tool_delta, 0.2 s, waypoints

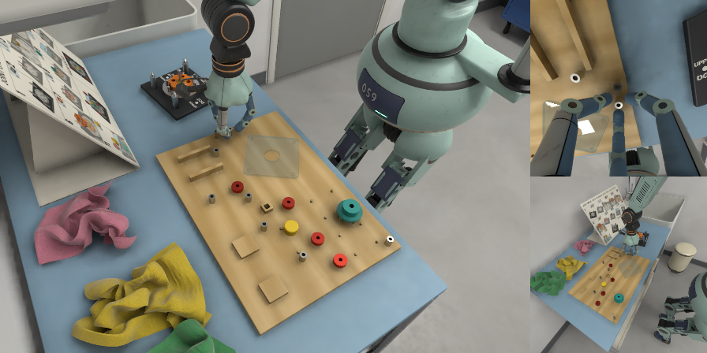R -44 576 611, 0 100 0, 23 0 97, 22, tips 0 -19 147, 17 10 147, -16 9 147. Base. Camera 606, 4 77 64, 100 -6 0

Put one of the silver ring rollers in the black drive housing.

R500500500500500500499t500502500i497498500m502499500
